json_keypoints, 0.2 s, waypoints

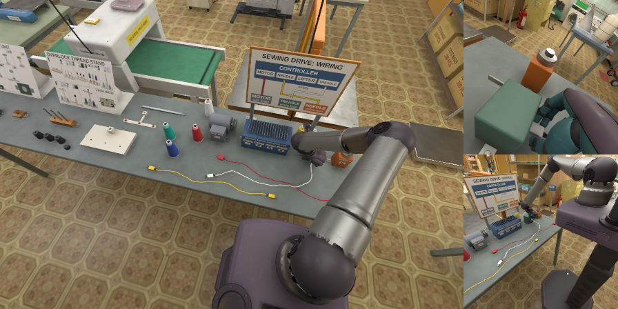R 584 -113 59, 19 -1 -98, 1 -100 1, 19, tips 15 29 124, 23 64 126, 6 64 125, -10 42 56, -22 42 51. Base. Camera 9 169 953, 49 12 -86, 23 -97 0
{"arm": {"points": [561.5, -111.9, 177.3, 583.9, -93.6, 59.1, 584.1, -132.9, 59.6], "thumb": [14.7, 29.4, 124.4], "index": [22.8, 63.9, 125.9], "middle": [6.1, 63.7, 125.5], "ring": [-10.3, 42.2, 55.7], "little": [-22.1, 42.0, 50.7]}, "base": [0.0, 0.0, 0.000]}

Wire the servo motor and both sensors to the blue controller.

{"arm": {"points": [561.6, -112.1, 177.2, 584.1, -90.6, 59.0, 584.3, -136.5, 59.6], "thumb": [14.7, 26.2, 124.4], "index": [23.1, 67.6, 126.0], "middle": [6.2, 67.3, 125.6], "ring": [-10.3, 40.6, 61.4], "little": [-21.6, 39.9, 54.3]}, "base": [0.0, -0.1, 0.000]}
